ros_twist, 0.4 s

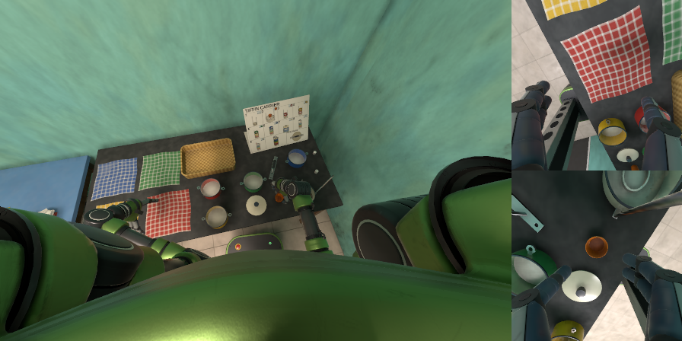R 363 -166 112, 0 0 -100, -83 -56 0, 74, tips 0 -46 146, 12 45 147, -12 45 147. L 298 471 204, 0 0 -100, 94 -35 0, 126, tips 0 75 145, 12 -74 147, -12 -74 147. Base. Camera 93 -6 1002, 43 -5 -90, -11 -99 0

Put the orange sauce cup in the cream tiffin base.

right_twist: {linear: {x: 0.002, y: -0.006, z: -0.081}, angular: {x: 0.00, y: 0.01, z: -0.01}}
right_gripper: {position: 0.074}
right_thumb: {thumb_x: 0.000, thumb_y: 0.000, thumb_z: 0.000}
right_index: {index_x: 0.000, index_y: 0.000, index_z: 0.000}
right_middle: {middle_x: 0.000, middle_y: 0.000, middle_z: 0.000}
left_twist: {linear: {x: 0.000, y: 0.000, z: 0.000}, angular: {x: 0.00, y: 0.00, z: 0.00}}
left_gripper: {position: 0.126}
left_thumb: {thumb_x: 0.000, thumb_y: 0.000, thumb_z: 0.000}
left_index: {index_x: 0.000, index_y: 0.000, index_z: 0.000}
left_middle: {middle_x: 0.000, middle_y: 0.000, middle_z: 0.000}
cmd_vel: {linear: {x: 0.000, y: 0.000}, angular: {z: 0.000}}
